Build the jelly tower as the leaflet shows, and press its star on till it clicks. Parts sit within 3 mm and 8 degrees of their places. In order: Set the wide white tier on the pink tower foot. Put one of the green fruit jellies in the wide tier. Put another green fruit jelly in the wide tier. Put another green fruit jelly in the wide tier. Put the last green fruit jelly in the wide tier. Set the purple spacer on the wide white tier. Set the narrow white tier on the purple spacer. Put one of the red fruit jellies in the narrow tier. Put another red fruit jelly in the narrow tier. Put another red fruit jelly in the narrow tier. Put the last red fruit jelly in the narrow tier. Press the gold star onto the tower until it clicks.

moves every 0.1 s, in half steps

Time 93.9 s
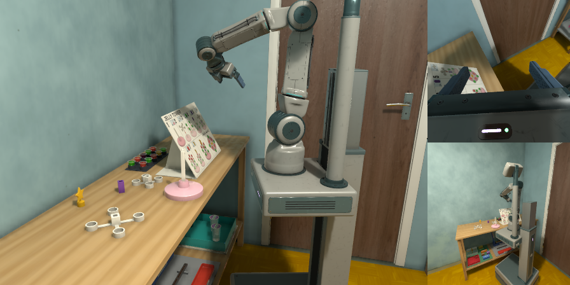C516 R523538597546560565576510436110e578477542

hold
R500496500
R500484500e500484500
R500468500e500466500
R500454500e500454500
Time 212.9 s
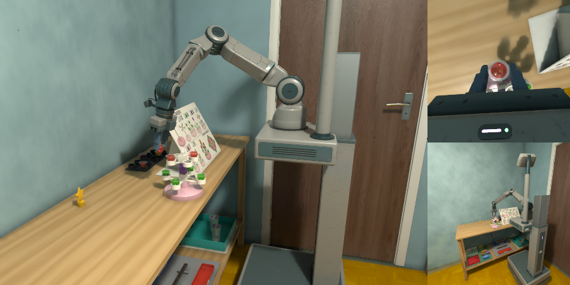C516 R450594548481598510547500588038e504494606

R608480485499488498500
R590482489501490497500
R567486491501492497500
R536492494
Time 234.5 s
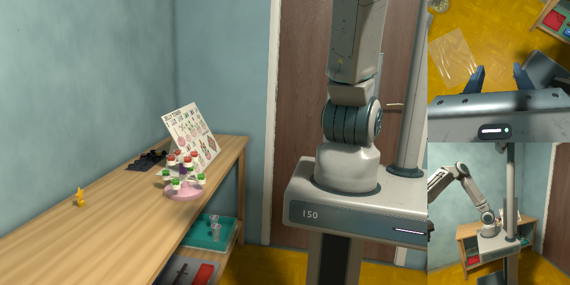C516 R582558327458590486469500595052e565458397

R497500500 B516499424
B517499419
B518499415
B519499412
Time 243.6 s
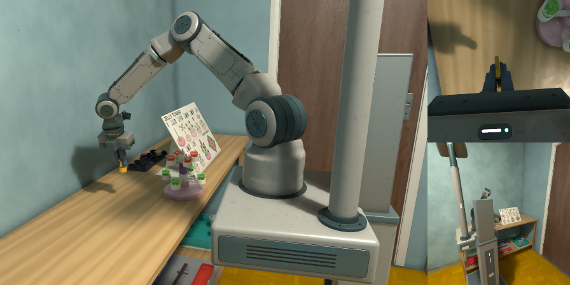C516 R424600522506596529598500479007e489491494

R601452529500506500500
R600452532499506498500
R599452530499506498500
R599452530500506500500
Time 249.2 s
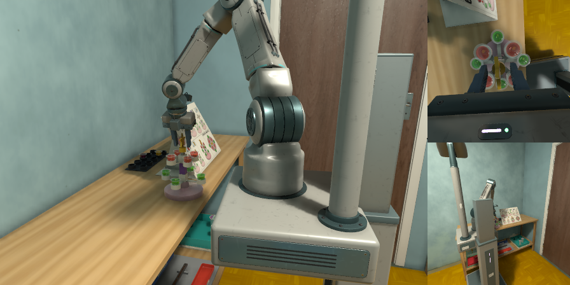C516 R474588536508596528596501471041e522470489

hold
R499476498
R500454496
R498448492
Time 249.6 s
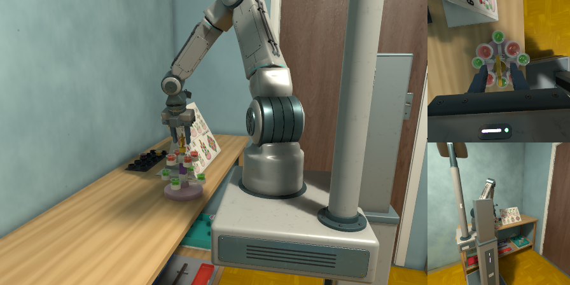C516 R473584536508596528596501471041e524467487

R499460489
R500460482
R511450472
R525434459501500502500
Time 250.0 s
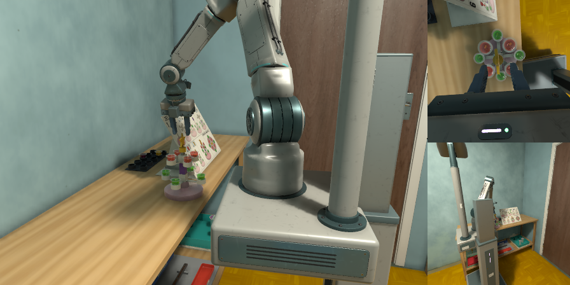C516 R474575532508596528596501471041e527462480

R538426450
R545420447
R544422448
R537434457
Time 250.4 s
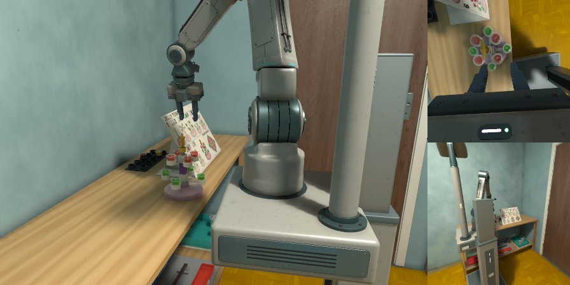C516 R482559522507595529596501471041e533453459

R527452469
R514476484500502500500
R504492494
hold
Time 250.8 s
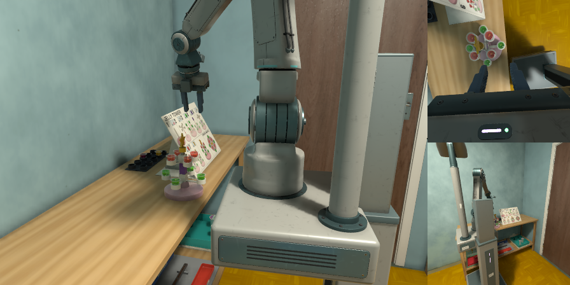C516 R486553517508595529595501470041e533450447

hold
hold
hold
hold
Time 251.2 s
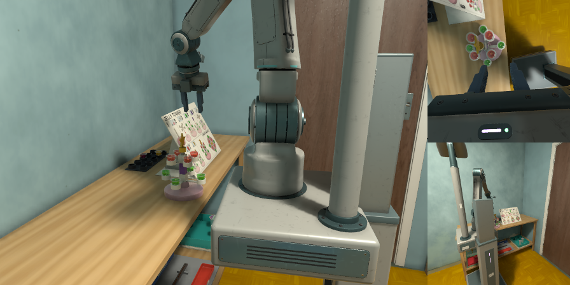C516 R486553517508596529595501470041e533450447

hold
hold
hold
hold
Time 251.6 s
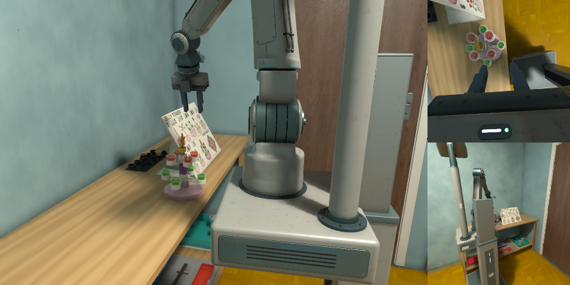C516 R486553517508596529595501470041e533450447

done
